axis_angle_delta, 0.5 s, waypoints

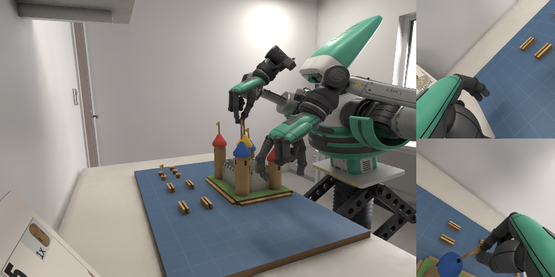R 503 116 269, 13 -3 -99, 99 7 13, 0, tips 15 42 125, 17 55 126, 6 43 70, -10 40 62, -22 39 57. L 482 341 171, 0 1 -100, -100 3 0, 70, tips 15 -4 124, 24 -89 125, 6 -90 126, -10 -40 66, -22 -39 60. Base. Camera 753 832 347, -20 -96 -18, -98 21 -3

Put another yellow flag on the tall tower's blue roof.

right position: -0.2 0.0 -1.6; rotation: -0.55 -0.23 -0.81 1.6; thumb: 0.1 0.5 -0.1; index: 0.1 -0.5 -0.2; middle: 0.0 0.0 0.0; ring: 0.0 0.0 0.1; little: 0.1 0.0 -0.1
left position: 0.0 0.0 0.0; gripper: 7.1; thumb: 0.0 0.0 0.0; index: 0.0 0.0 0.0; middle: 0.0 0.0 0.0; ring: 0.0 0.0 0.0; little: 0.0 0.0 0.0
base: 0.0 0.0 0.0
